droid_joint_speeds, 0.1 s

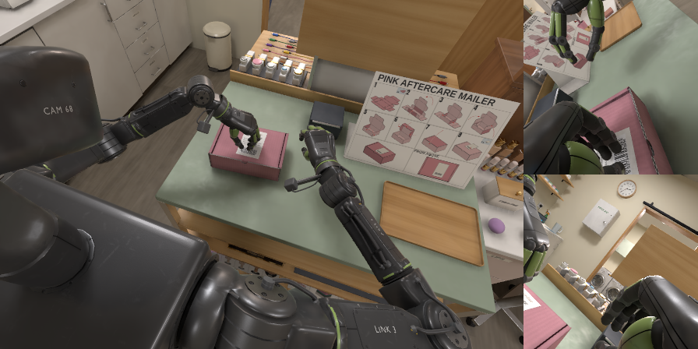R joints 35 64 -49 118 14 -22 54, 533 -195 1013, 58 30 -76, 67 36 65, 18, tips 15 30 124, 21 63 125, 4 64 125, -12 64 121, -27 66 110. L joints 54 18 -49 90 66 -75 -20, 504 -19 955, 2 -5 -100, -31 95 -6, 9, tips 15 -35 124, 21 -59 125, 4 -59 125, -13 -60 122, -28 -63 109. Torso joints 455. Base. Camera 23 -218 1580, 53 15 -83, 35 -94 5

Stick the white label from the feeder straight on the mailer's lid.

[-0.01, 0.01, 0.00, -0.01, 0.00, 0.01, 0.01, 0.80, 0.000, 0.000, 0.000, 0.000, 0.000, 0.000, 0.000, 0.000, 0.000, 0.000, 0.000, 0.000, 0.000, 0.000, 0.000, -0.10, 0.01, -0.04, 0.03, -0.06, 0.08, -0.05, 0.89, 0.000, 0.000, 0.000, 0.000, 0.000, 0.000, 0.000, 0.000, 0.000, 0.000, 0.000, 0.000, 0.000, 0.000, 0.000, 0.000, 0.000, 0.000, 0.00]
